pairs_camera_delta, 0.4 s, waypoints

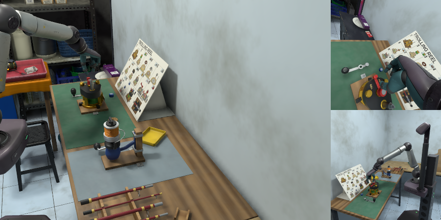R -368 -191 1625, -2 88 47, 52 -39 76, 17, tips 14 24 124, 15 69 125, 6 44 74, -10 40 66, -21 39 60. Base. Camera 794, 3 -88 -48

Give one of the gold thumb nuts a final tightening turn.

position x=+15 y=-2 z=-8 rotation rx=+1.1 ry=-25.1 rz=-13.6 grip=-1 thumb thumb_x=+0 thumb_y=+0 thumb_z=+0 index index_x=+0 index_y=+0 index_z=+0 middle middle_x=+0 middle_y=+0 middle_z=+0 ring ring_x=+0 ring_y=+0 ring_z=+0 little little_x=+0 little_y=+0 little_z=+0
